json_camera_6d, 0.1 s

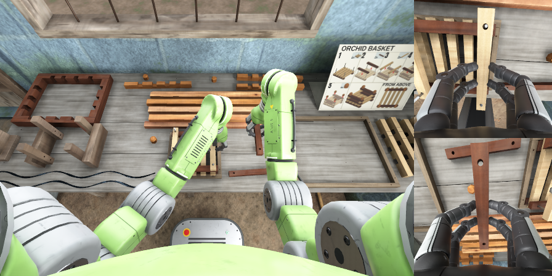R 199 -30 762, -1 46 89, -100 -3 1, 15, tips 18 -16 146, 18 15 146, -18 16 146, -18 -16 146. L 23 29 775, -1 43 90, 100 -2 2, 15, tips 19 16 146, 18 -16 146, -18 -17 145, -18 15 146. Base. Head 0 62. Camera 1601, 0 -47 -88
{"right": {"position": [0.199, -0.030, 0.762], "rotation": [-0.034, 0.885, -0.464, -0.999, -0.032, 0.011], "gripper": 0.015, "thumb": [0.018, -0.016, 0.146], "index": [0.018, 0.015, 0.146], "middle": [-0.018, 0.016, 0.146], "ring": [-0.018, -0.016, 0.146]}, "left": {"position": [0.023, 0.029, 0.775], "rotation": [-0.031, -0.902, 0.430, 0.999, -0.024, 0.022], "gripper": 0.015, "thumb": [0.019, 0.016, 0.146], "index": [0.018, -0.016, 0.146], "middle": [-0.018, -0.017, 0.145], "ring": [-0.018, 0.015, 0.146]}, "base": [0.000, 0.000, 0.000], "head": [-0.001, 1.081]}

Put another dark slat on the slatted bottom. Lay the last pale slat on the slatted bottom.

{"right": {"position": [0.198, -0.030, 0.762], "rotation": [-0.034, 0.885, -0.465, -0.999, -0.032, 0.012], "gripper": 0.000, "thumb": [0.018, 0.008, 0.133], "index": [0.018, -0.021, 0.125], "middle": [-0.018, -0.020, 0.124], "ring": [-0.018, 0.021, 0.124]}, "left": {"position": [0.023, 0.032, 0.782], "rotation": [-0.031, -0.900, 0.434, 0.999, -0.020, 0.030], "gripper": 0.000, "thumb": [0.019, -0.009, 0.132], "index": [0.018, 0.019, 0.126], "middle": [-0.018, 0.018, 0.126], "ring": [-0.018, -0.021, 0.125]}, "base": [0.000, 0.000, 0.000], "head": [-0.001, 1.080]}
